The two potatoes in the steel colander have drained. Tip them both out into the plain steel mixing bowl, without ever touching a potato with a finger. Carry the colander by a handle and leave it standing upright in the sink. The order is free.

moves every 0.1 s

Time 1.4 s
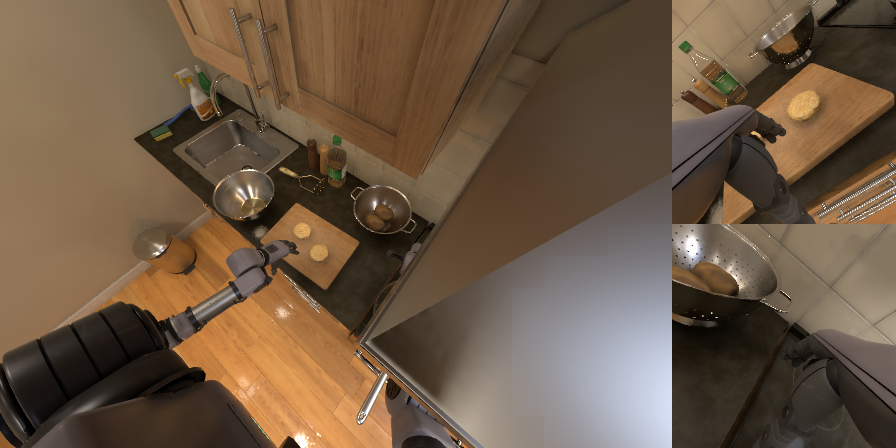C561 R568708326500600500564500577096t515488623i526605624m505606625r484606622l460602603e534634230 L447708325500600500436500423096t515512623i526395624m505394625r484394622l460398603e383638244

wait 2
Lr501511501l500502501
Lr504542494l505524507
Lr505563467l511553495
Lr503550447l512560467
Lr501521458l507537454
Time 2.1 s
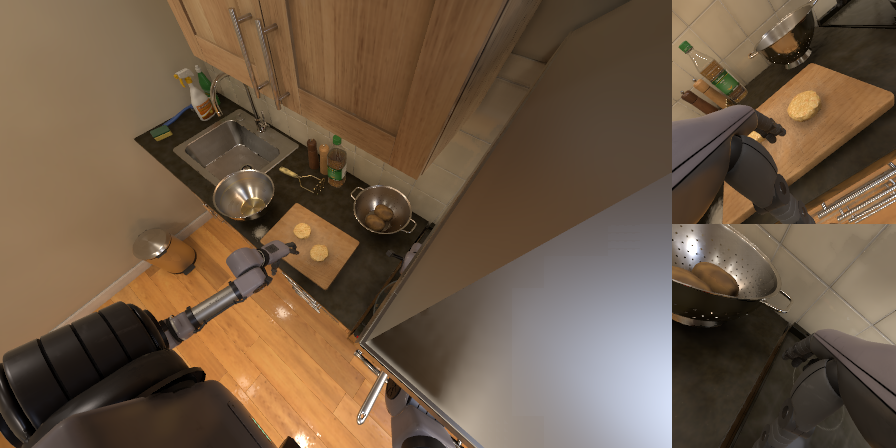C561 R568708326500600500564500577096t515488623i526605624m505606625r484606622l460602603e534634230 L447708325500600500436500423096t515512623i526395624m505394625r489458590l472453597e383638244

Lr500503480l501510466
Lr500501493l499498485
Lr500500495l500499494
hold
Rr501490501l500498501
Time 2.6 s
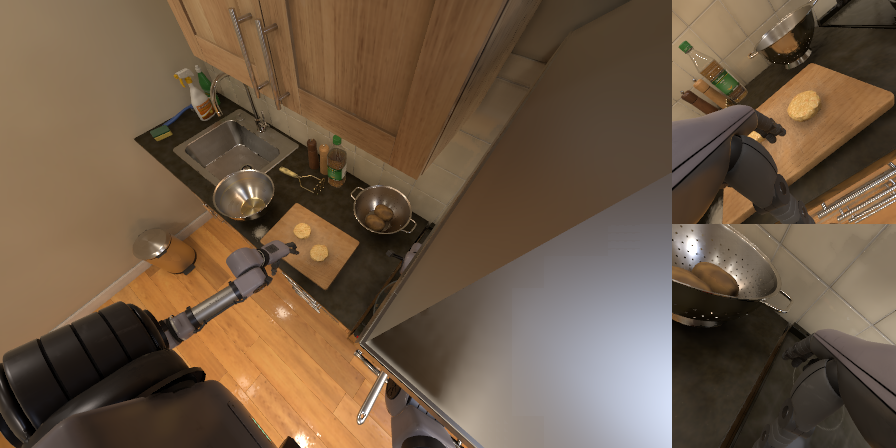C561 R568708326500600500564500577096t515488623i526605624m505606625r484606622l460602603e534634230 L447708324500600500436500423096t515512623i526395624m505394625r489460567l473462560e383638244

Rr504458494l505476507
Rr505437467l511447495
Rr503450447l512440467
Rr501479458l507463454
Rr500496480l501490466
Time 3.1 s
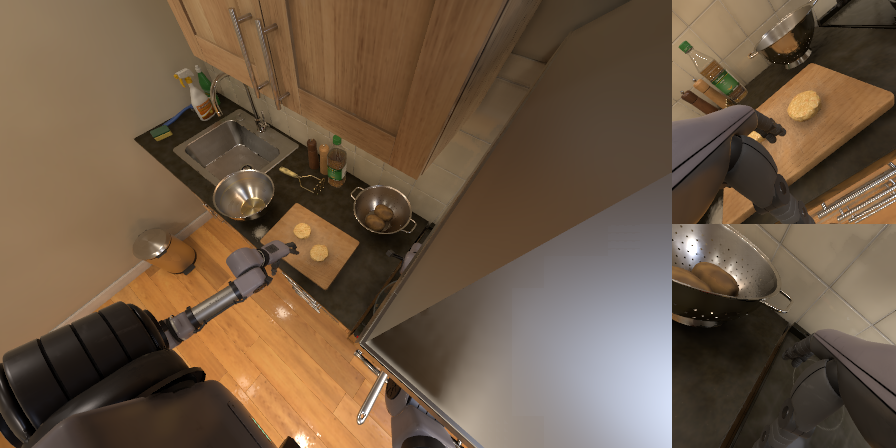C561 R568708326500600500564500577096t515488623i526605624m505606625r489540574l474537576e534634230 L447708325500600500436500423096t515512623i526395624m505394625r489460566l473462560e383638244

Rr500499493l499502485
Rr500500495l500501494
R509499500502501497500t500503501i500497501m500496500 L503498500t500497501i500503501m500504500
R523497500504502493500t500507501i499493501m500493500 L507496499500501500500t500493501i499507501m500507500
R539493498507503488500t500510501i499490501m500490500 L512494498500503501500t500490501i499510501m500510500
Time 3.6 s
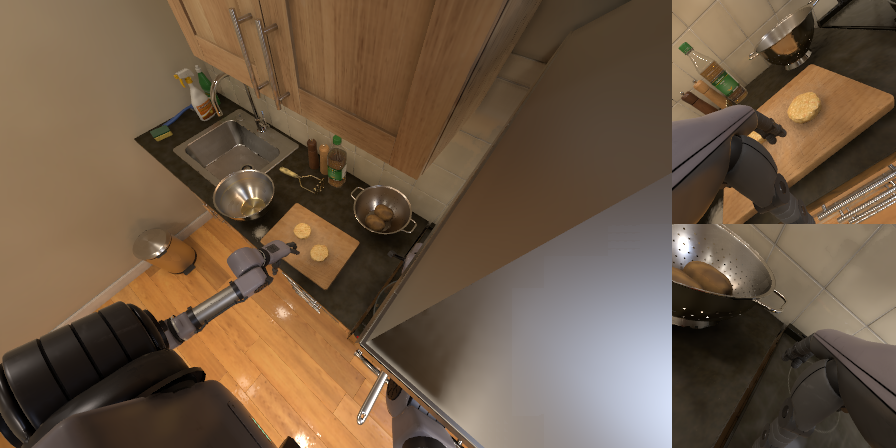C561 R572707326505600503565495576096t515491624i526602626m505603625r489540567l473538560e535635229 L448707324500600500436500423096t515509624i526398626m505398625r489460566l473462560e384639244

R550489498510503484500t500511501i499490500m500490500 L516491498500504501500t500489500i499510500m500511500
R553486497512502482500t500510500i499490500m500489500 L519489499500504501500t500490500i499509500m500511500
R554482497513501481500t500510500i499490500m500489500 L520488499500504501500t500490500i499510500m500511500
R552478496513499481500t500511500i499490500m500489500 L522488500500506501500t500489500i499510500m500510500
R550474495515497480500t500511500i499490500m500489500 L524486501500507501500t500489500i499510500m500511500
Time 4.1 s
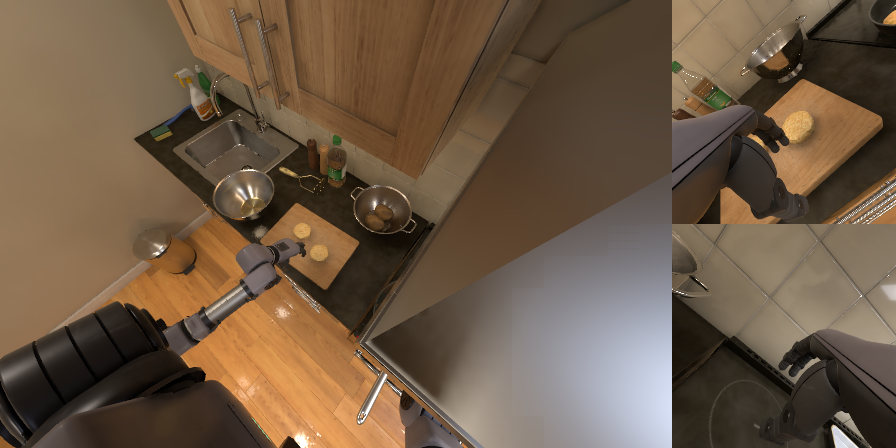C561 R597700325532593520561464570066t515506625i524586626m505587625r489540567l473538560e541637224 L456702324498600500431499428066t515494624i524413626m505413625r489460566l473462560e392644243

R547470494516493479500t500511500i499490500m500489500 L528484503501509501500t500489500i499510500m500511500
R541467492516490480500t500510500i499489500m500489500 L531482503501511500500t500490500i499510500m500511500
R528472493513489485500t500509500i499489500m500489500 L527485503500510500500t500490500i499511500m500511500
R514482496508492491500t500509500i499494500m500495500 L518490503500507500500t500491500i499506500m500505500
R505490498505494495500t500503500i500496500m500496500 L510494503501504500500t500497500i500505500m500504500
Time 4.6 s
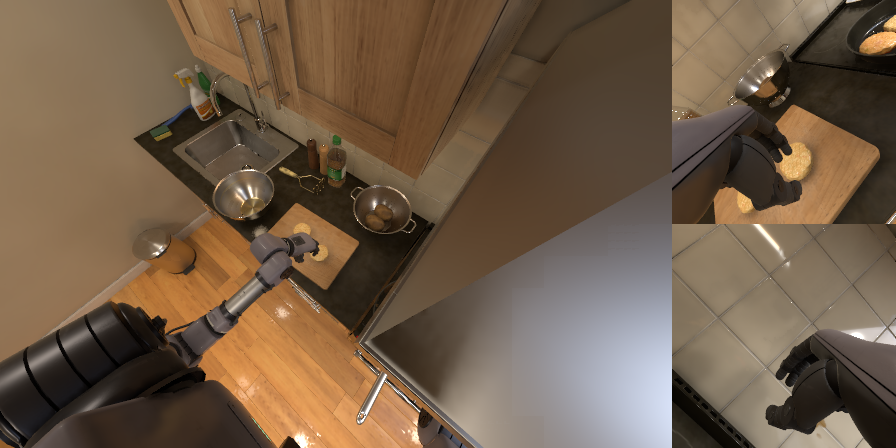C561 R618684323553570547534431564033t515522625i522570626m505570625r489540567l473538560e549639216 L470694325498600502420499440033t515478624i523430626m505430625r489460566l473462560e404649246

R502492498504495496500t500504500m500498500 L508495503501503500500t500497500m500502500
R503493497504495496500t500503499i500496499m500497499r500500499l500500499 L509495502500504499500t500498499i500504499m500503499r500500499l500500499
R502493498503495496500t500509498i500495499m500495499r500500497l500500498e495503498 L510495502500504499500t501491498i500506498m500505498r500500497l500500498
R502492498503495497500t500501500i500500499m500499500r500500499l500500499e491504500 L509495502501504500500t500501500i500500499m500501500r500500499l500500499
R502491498503495497500i500502500m500501500r500500501l500500501e498502497 L509495502501504500500t499501501i500498501m500499501r500500501l500500501
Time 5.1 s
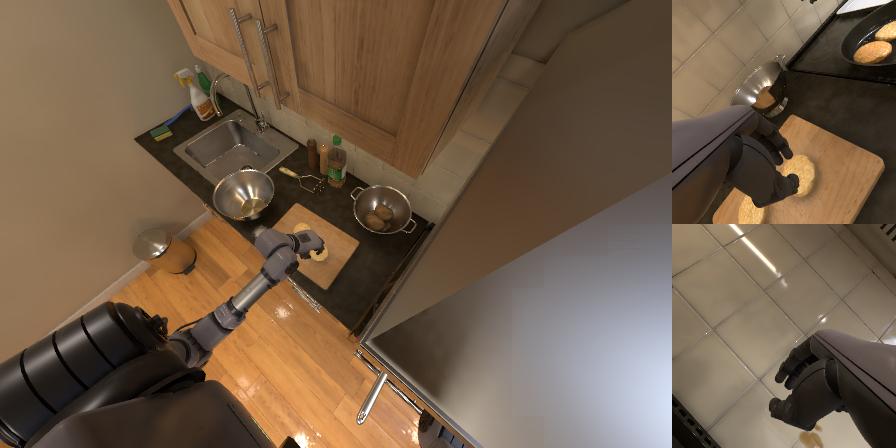C561 R620679322553562558522424561019t515530624i522564625m505564625r489540565l473538558e549640214 L476691326498600503415500447019t516470623i522436624m505436624r489460564l473462558e409651248

R503490496503493496500m500502501l500500501 L512494503500505500500t499503501i500497501l500500501
R498484494505486494500 L525488507502511499500
R491478492506478493500 L538481512503518498500m500499500
R484479488503473494500 L546477515504522497500
R477483487499471495500 L548477517505524496500
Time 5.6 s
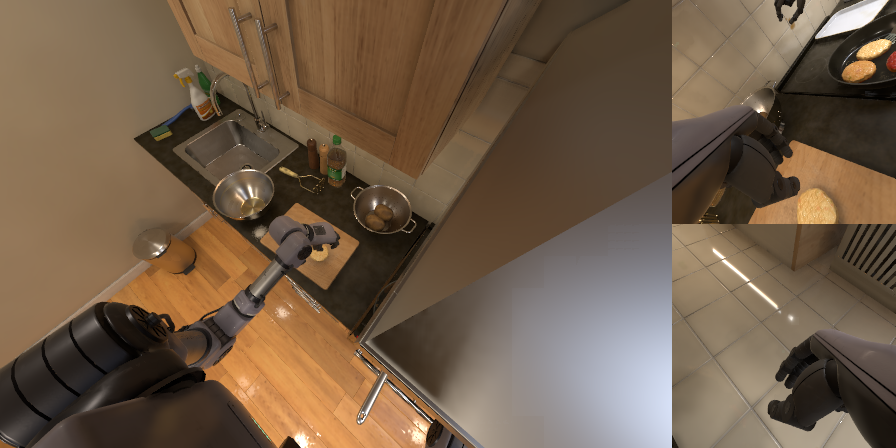C561 R616671319539553576496419559025t515527624i522567625m505567626r489540566l473538560e552642207 L491684331502600507405504469025t515473624i522433625m505433625r489460566l473462560e422653257

R472488486495471497500 L548476518506524495500
R471491486492472498500 L548476519506524494500
R470492484488473498500 L549474520507525493500
R474491483485474496500 L549474520507525492500
R480490483482478494500 L546474518506523491500
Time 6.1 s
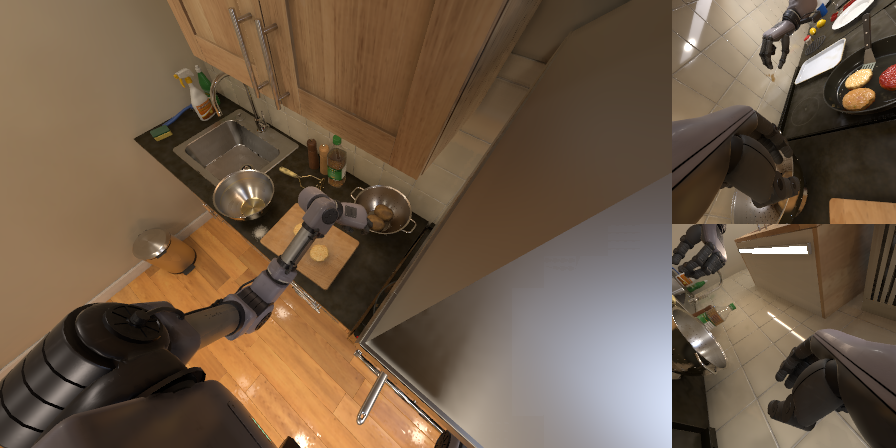C561 R600666311504565576462431561025t515527625i522567625m505567626r489540566l473538560e555642203 L517671341518597515402516515025t515473624i522433625m505433625r489460566l473462560e444649275

R486488482479481492500 L544475517506522491500
R493486482478485491500 L540476514505521491500
R500484482478488489500 L537479511504519491500
R506484485481493490500 L527484507502513493500
R507487489486496492500 L518490504501508495500
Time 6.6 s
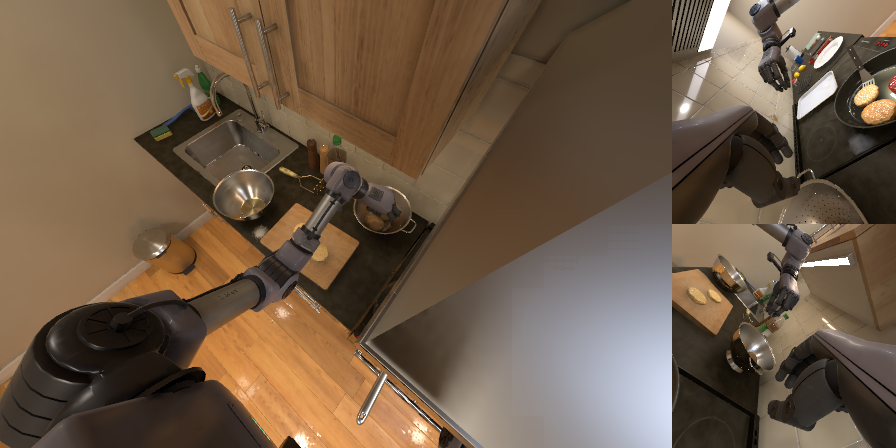C561 R597660301502588548437464569025t515527625i522567625m505567626r489540566l473538560e557639208 L538659347538592513417527549025t515473624i522433625m505433625r489460566l473462560e459639290

R504492494492498496500 L509495502501504497500
hold
hold
hold
hold
hold
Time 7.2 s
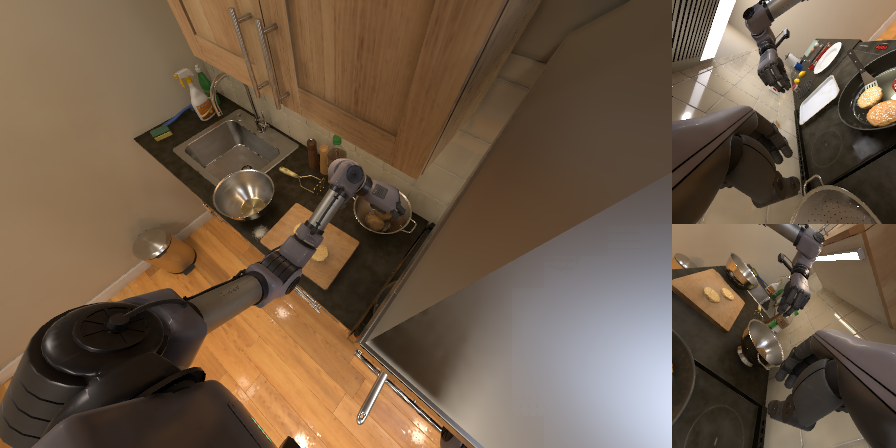C561 R599658299504591542435471570025t515527625i522567625m505567626r489540566l473538560e558637211 L541658348540591512420529552025t515473624i522433625m505433625r489460566l473462560e461637292

R500503500 L500503500
R500509500e500509499 L500509500e500508500
R500517500e500518500 L500517499e500517500
R500524499e500523499 L499524499e500523500
R500526500e499522499 L500526500e499522500
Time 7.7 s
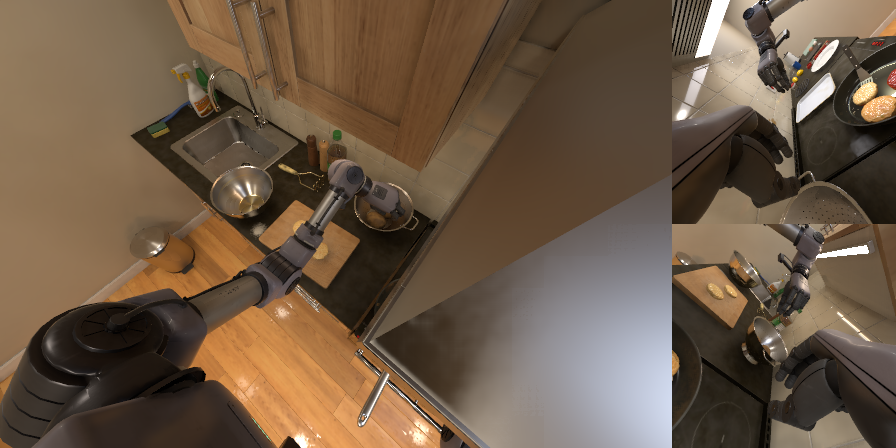C561 R599659299504591542435471570025t515527625i522567625m505567626r489540566l473538560e558636210 L540659348540591512420529552025t515473624i522433625m505433625r489460566l473462560e460636291

R500525500e499522499 L500525501e500521500
R500521500e500521500 L500522500e500521500
R500520500e500521500 L500520500e500521501
R500519500e500521500 L500519500e500520501
R500516500e500521500 L500516500e500520501
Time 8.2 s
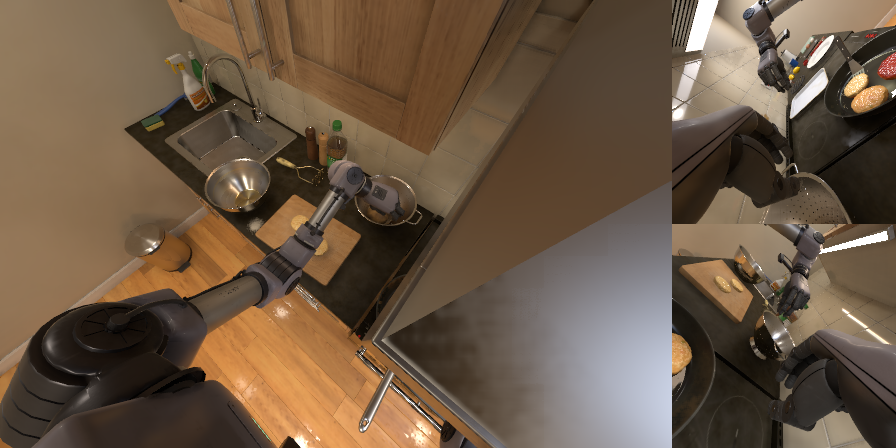C561 R599659299504591542435471570025t515527625i522567625m505567626r489540566l473538560e558637210 L541659348540591512420529552025t515473624i522433625m505433625r489460566l473462560e460636291

R500509500e501514500 L500509500e500514501
L500502500
hold
hold
hold
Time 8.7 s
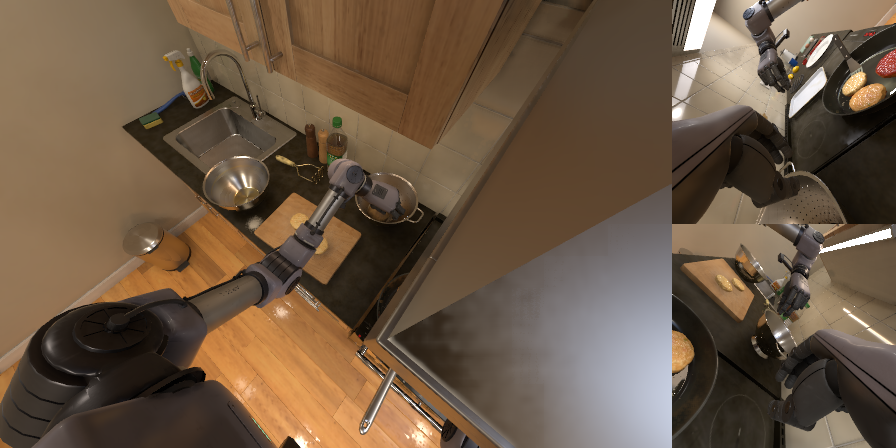C561 R599658299504591542435471570025t515527625i522567625m505567626r489540566l473538560e558637210 L540658348540591512420529552025t515473624i522433625m505433625r489460566l473462560e461637292

hold
B502505500
B507515500
B513528500
B518539500
B523549500
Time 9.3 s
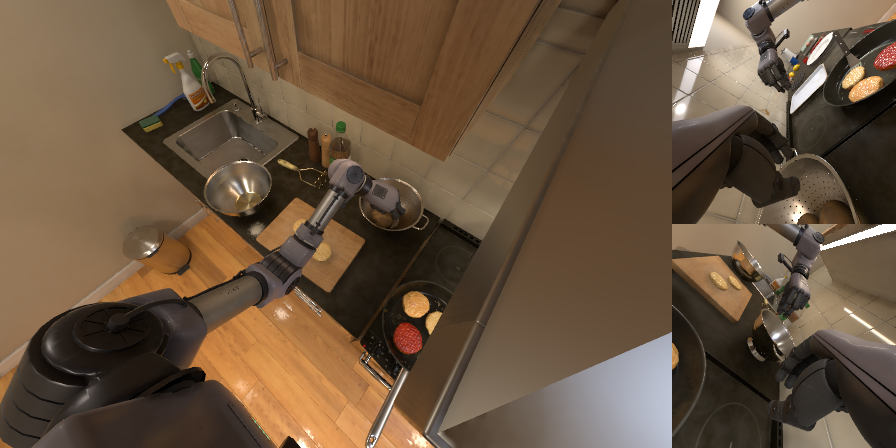C561 R599658299504591542435471570025t515527625i522567625m505567626r489540566l473538560e557637213 L541658347541591512419529552025t515473624i522433625m505433625r489460566l473462560e459637294

B526554500
B528559500
B527557500
B525555499
B522549499
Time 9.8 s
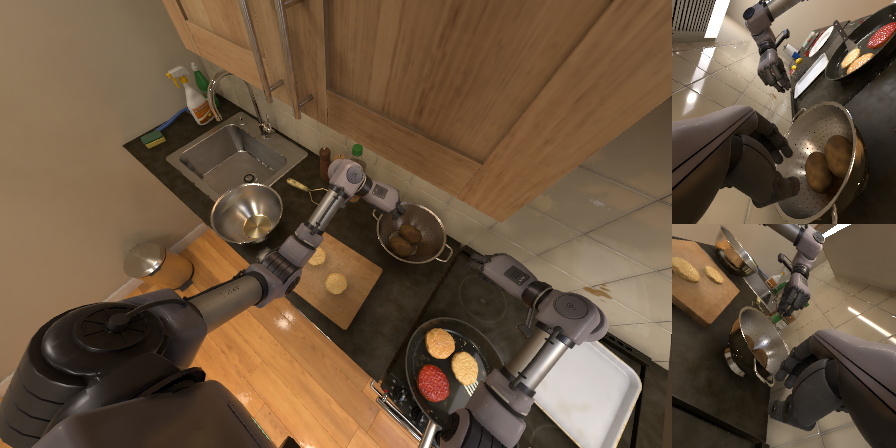C561 R599658299504591542435471570025t515527625i522567625m505567626r489540566l473538560e558638210 L540658348540591512419529552025t515473624i522433625m505433625r489460566l473462560e461638292

B518539500
B514529500
B508516500
hold
hold
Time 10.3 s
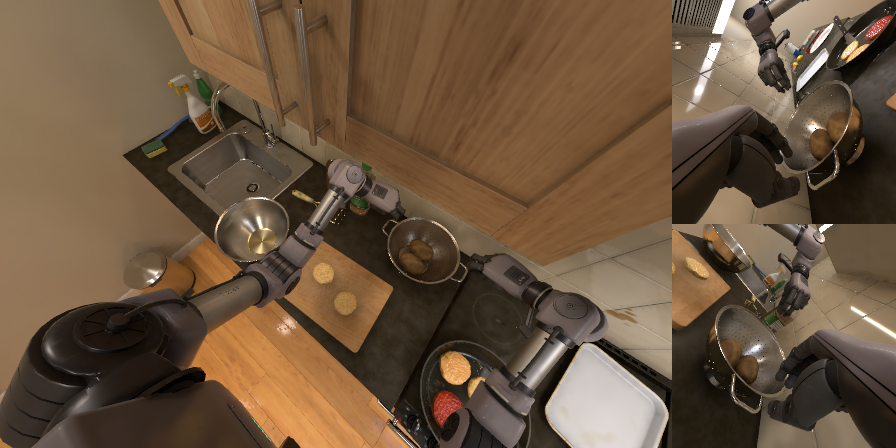C561 R599658299504591542435471570025t515527625i522567625m505567626r489540566l473538560e558638210 L540658348540591512420529552025t515473624i522433625m505433625r489460566l473462560e461637292

hold
hold
hold
hold
R499505500 L499505500
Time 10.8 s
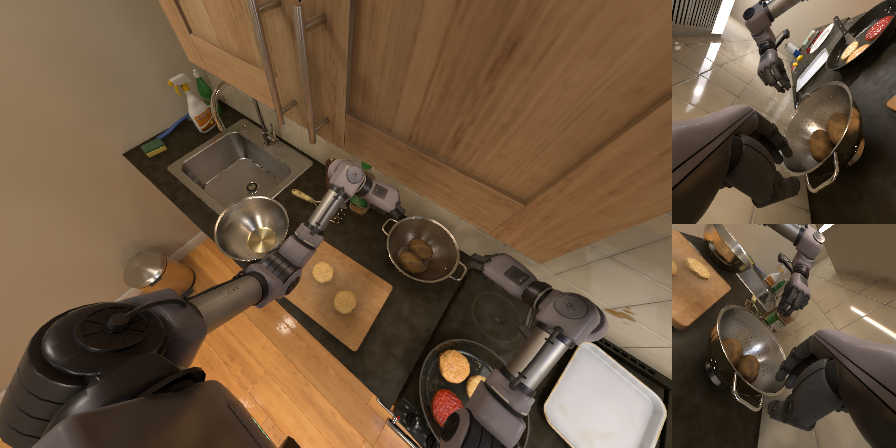C561 R599658299504591542435471570025t515527625i522567625m505567626r489540566l473538560e558638210 L540658348540591512420529552025t515473624i522433625m505433625r489460566l473462560e461638292

R498511500 L497511500
R496518500 L495519499
R496524500500499500500 L495524499500499500500
R497526499 L497526499
R499524499 L499524499
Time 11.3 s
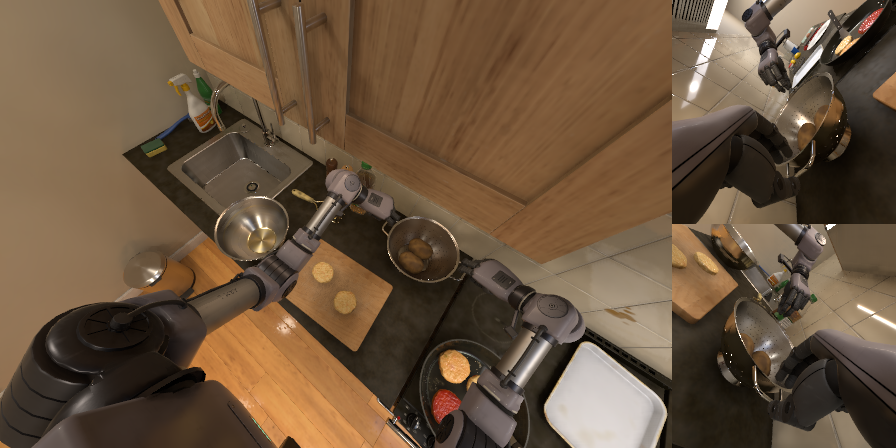C561 R597669299504591542434471569025t515527625i522567625m505567626r489540566l473538560e556639210 L539669347540591512419529551025t515473624i522433625m505433625r489460566l473462560e458639290

R500519500 L499520499
R500515500 L499514500
R500509500 L500508501
R500505500 L501505500
L501502500
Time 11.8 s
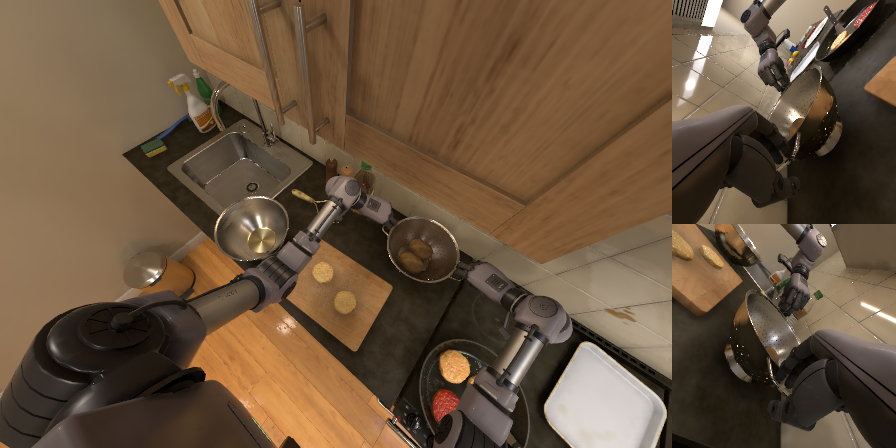C561 R597675299504591542434471569025t515527625i522567625m505567626r489540566l473538560e555639209 L539675347540591512419529551025t515473624i522433625m505433625r489460566l473462560e458640289

hold
hold
R500503501t500503500i500499501m500497500 L500502501t500498500i500502500m500502500
R501506501t500506500i500496500m500494500 L501505501t500495500i500505500m500505500
R501506501i500495500 L501507502m500505500
R502505501t500505500i499494500m500494500 L501506502t500496500i500505500m500505500
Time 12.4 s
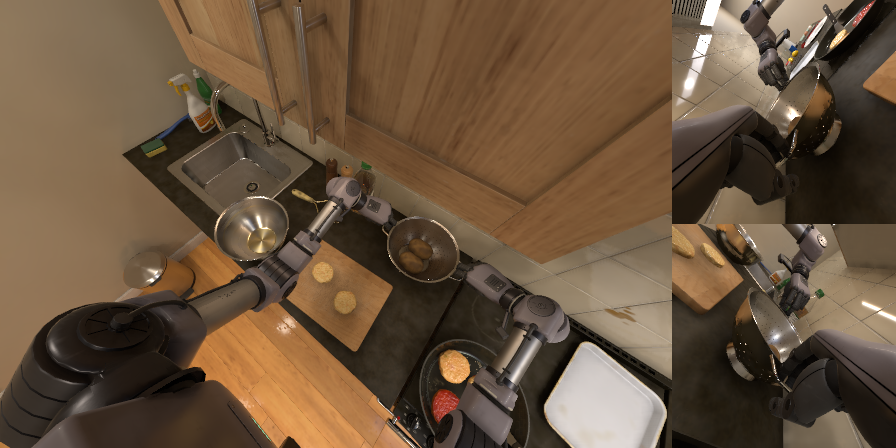C561 R597677299504591542434471569016t515532625i522563625m505561626r489540566l473538560e556639210 L539677348540591512419529551017t515469624i522437625m505437625r489460566l473462560e458640289

R501504502t500505500m500494500 L501504501t500496500i500505500m500505500
R500502502t500505500i499494500m500494500 Lt500496500i500505500m500505500
R499501502t500505500i499494500m500494500 L502501499t500496500i500505500m500505500
R498501502t500505500i499494500m500494500 L502500499t500496500i499505500m500505500
R498499502t500505500i499494500 L502500499t500496500i499506500m500505500
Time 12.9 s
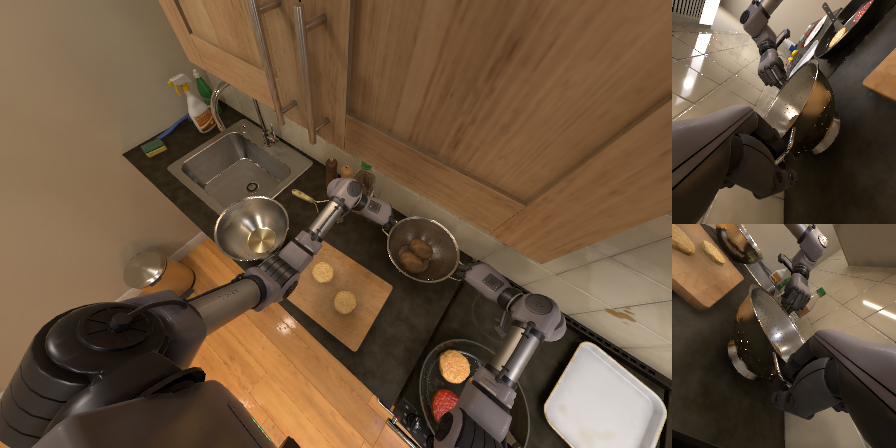C561 R597678300504591542434471569000t515539625i521555626m505552626r489540566l473538560e556639211 L540678348540591512419529551004t515464624i521445626m505444626r489460566l473462560e459639290

Rt500504499i500496499m500497499 L502499499t500496500m500505500
R499499501t501515494i499490496m500493496r500500498l500500498 Lt500496500
Rt502523490i499487494m500490493r500500497 Lt500496500i500501499
Ri499488495r500500497l500500497 Lt501492497i499506498m500504498r500500499l500500499
Ri499488495m500491495r500500497 Lt503480491i499513495m500510494r500500497l500500498
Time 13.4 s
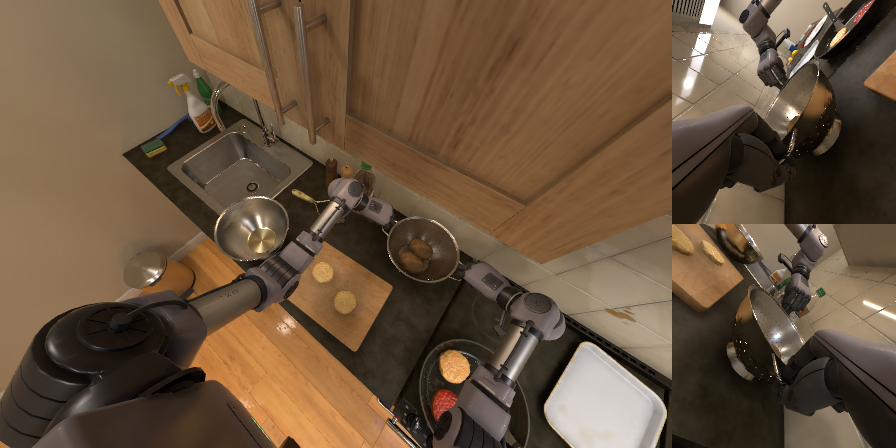C561 R597678301504591542434471569000t515544624i521551625m505548624r489540564l473538557e555639211 L540678348540591512419529551000t515459624i521448626m505449626r489460566l473462559e460639289

R500499500t504525488i499485494m500488494r500500497l500500498 Lt503479489i499514494m500511493l500500497
R499497500t503518492i499489495m500491496r500500497l500500498 L499497500t502489495i499509496m500506496r500500497
R499493499t502516494i499490496m500492497r500500497l500500498 L498492499t501498499i500505498m500502499r500500497l500500498
R498486497m500492496r500501497l500500498 L497485497t500501500i500502499m500500501r500500497l500500498
R496479494t503520491i499488495m500490494r500501497l500501498 L496479495t501488495i499508497m500506497r500500497l500500498
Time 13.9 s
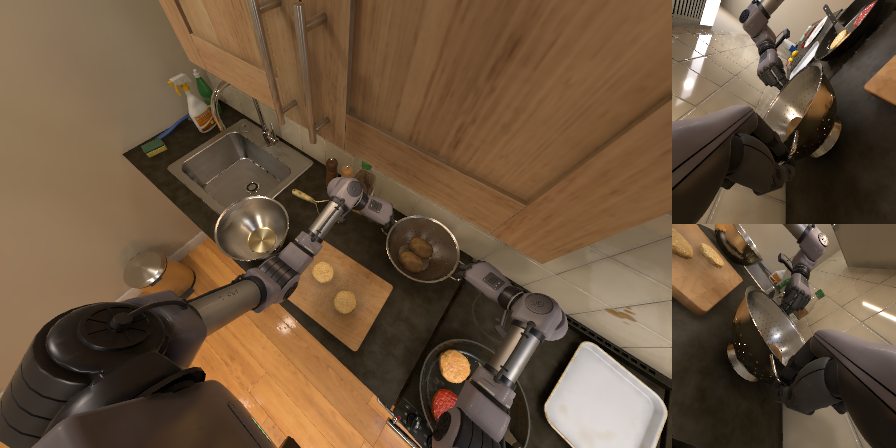C561 R596676300504591542434471569000t515544624i521552626m505548625r489540559l473538554e555639210 L540676347540591512419529551000t515458623i521449625m505451625r489460561l473462556e459640289

R492473489499500502500t504524489i499486494m500488493l500501498 L492474490498501500500t503475488i499516493m500512492r500499498l500499498
R488469485498499504500t504527486i499484493m500487492r500501498l500501498 L487469485495502501500t506465481i498522490m500518488r500499498l500499498
R485469481497497509500t505530483i499482491m500485490 L484469481490504502500m500517489r500499498l500499498
R484473478495495514500t506533481i498480490m500484489r500502499l500501499 L483473479486505502500t506468482r500499498l500499498
R484476477494495516500t506534480i498479490m500483489 L483476478483505502500r500499498
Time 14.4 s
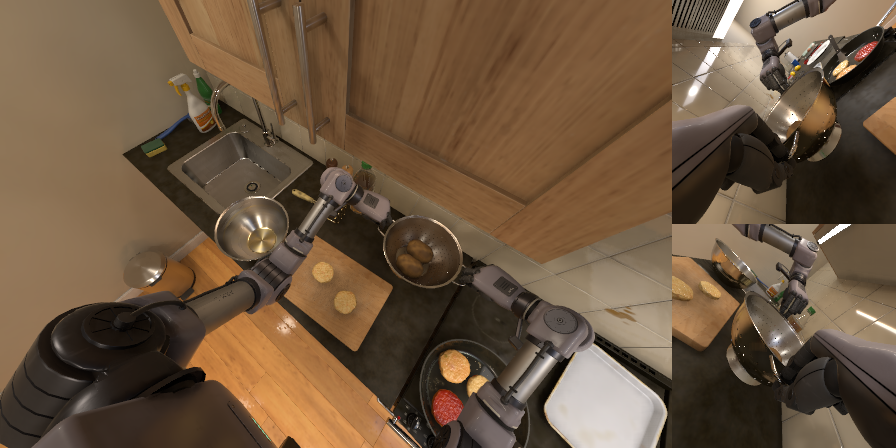C561 R589661291492592537435466568000t515545623i521552625m505547624r488542556l472539551e555642204 L532661338538592499421533551000t514455622i521450626m505452624r488458557l473461552e453642289

R484478478494495517500l500501499 L483479478482505502500l500499499
R484480479494496518500 L483481479481504502500r500499499l500499499
R484481479494496519500 L484482479481504502500
R483483478493497519500 L483482479481503502500
R484483478494498518500 L483483479481503502500
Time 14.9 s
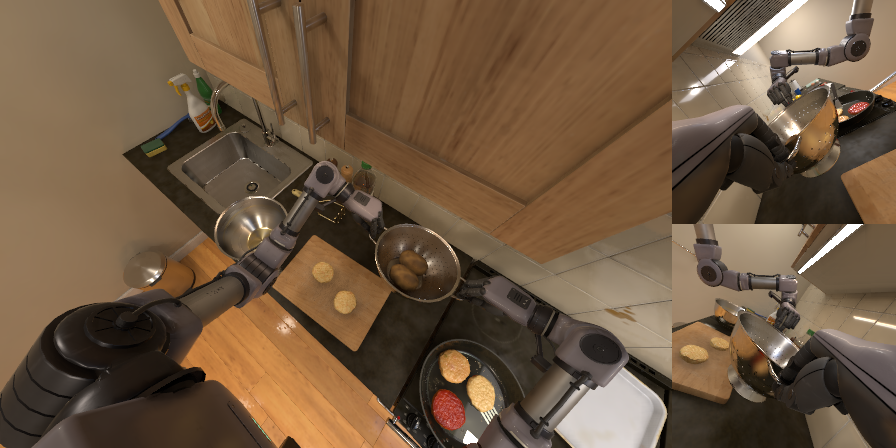C561 R579650279461588526443455569000t515545623i521551626m505546624r488543556l472540551e561641196 L523651325533588467422545543000t514455623i521450626m505453624r488457556l472460551e443641292

R483484478494498518500t506534480 L482484478481502502500
R483484477494499519500 L483484478480502502500
R483486478494500519500 L483486479481501502500
R484487478494500518500 L484487480481500502500
R484488479495501518500 L483489479481499502500
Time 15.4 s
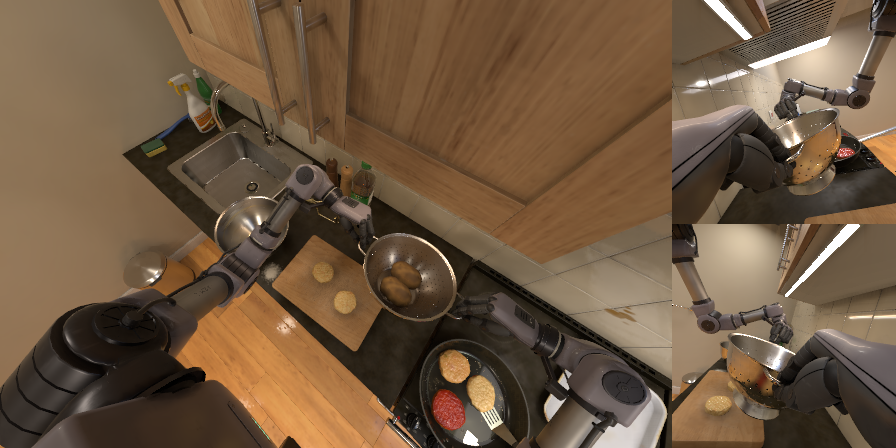C561 R569642267434573517459446573000t514546623i521551626m505546624r488543556l472540551e564642182 L514642313529574439421554528000t514455622i521450626m505453624r488457556l472460551e431642293

R485490479495501518500 L484490480481499502500
R486492481494501516500 L485491482483499502500
R488493484495502514500 L487492485486499502500
R491494488496502511500 L490495488489499502500
R494496491497501507500 L493497492492499501500
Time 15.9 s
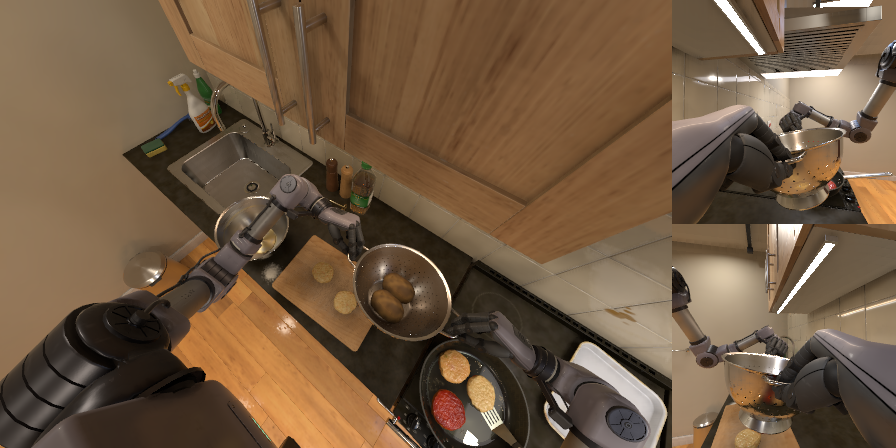C561 R561637258417555513476444579000t514546623i521551626m505546624r488543556l472540551e564642168 L506638303528555421418556510000t514455622i521450625m505453624r488457556l472460551e418642290

R498498497499500503500 L497498497496499500500
R499499500
hold
hold
hold
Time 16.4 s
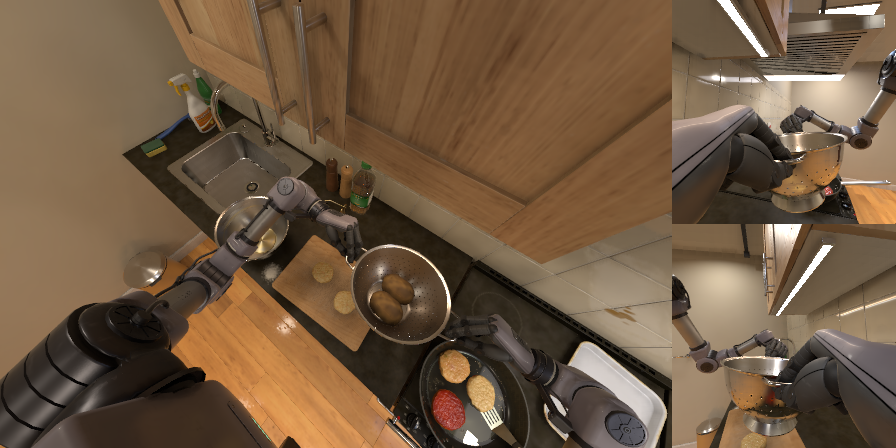C561 R560637257416552513478444580000t514546623i521551626m505546624r488543556l472540551e563642167 L505637302529552420418556507000t514455622i521450625m505453624r488457556l472460551e416642289

B498504501
B495511503
B492520505
L499499501 B489529507
B485536508
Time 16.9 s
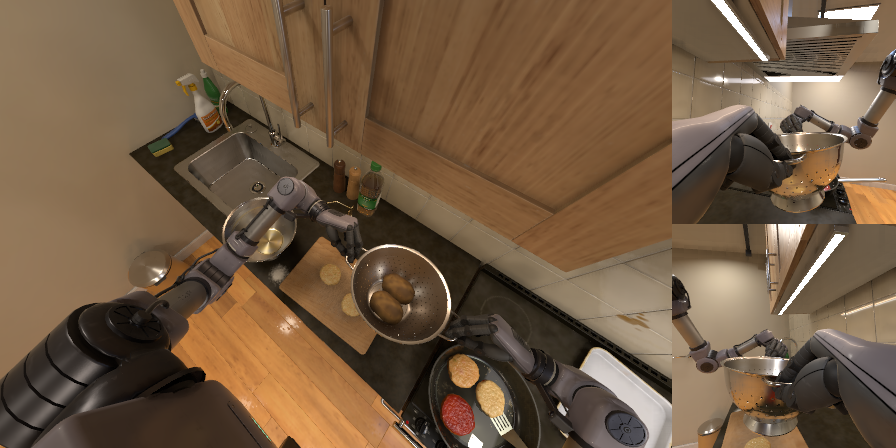C561 R560637257416553513477444580000t514547623i521551626m505546624r488543556l472540551e562642168 L505637302529552420418556507000t514455622i521450625m505453624r488457556l472460551e414642289

B482543510
B480549511
B478555512
B476559514
B474562515
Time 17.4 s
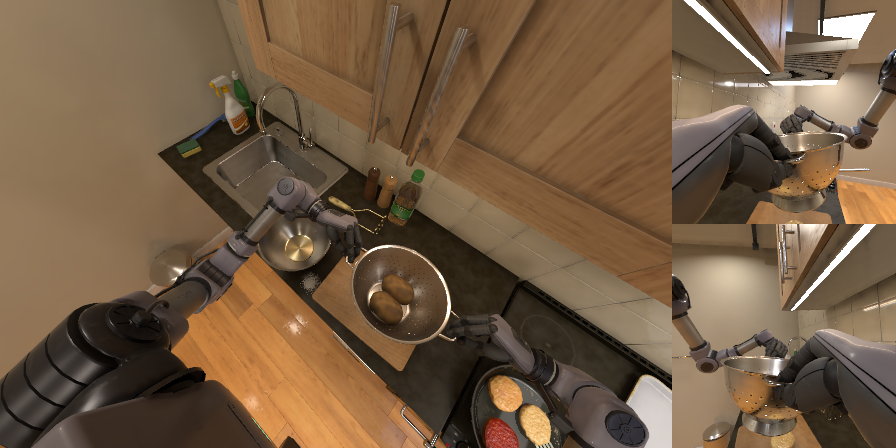C561 R560637257416553513477444580000t514547623i521551626m505546624r488543556l472540551e563642167 L505637302529552420418556507000t514455622i521450625m505453624r488457556l472460551e416642289

B473565515
B472567515
B472567516
B473565516
B474564515
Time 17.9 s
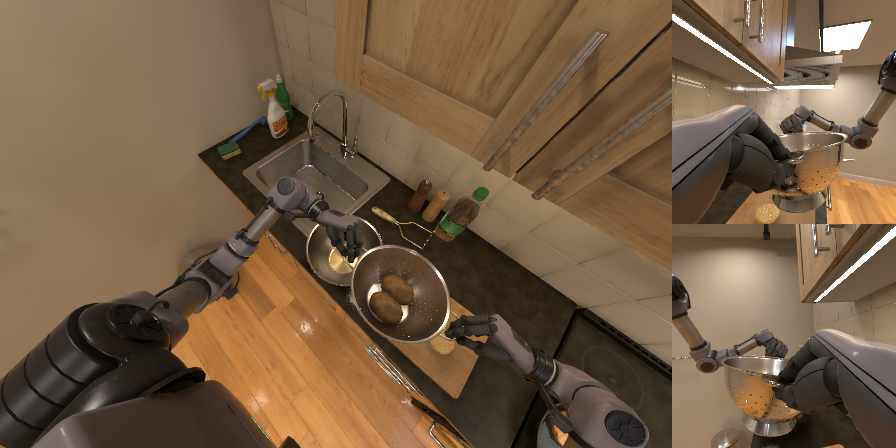C561 R560637257416552513477444580000t514547623i521551626m505546624r488543556l472540551e560642169 L505637302529552420418556507000t514455622i521450625m505453624r488457556l472460551e412642290

B475561514
B477557513
B479551512
B481545510
B484539509
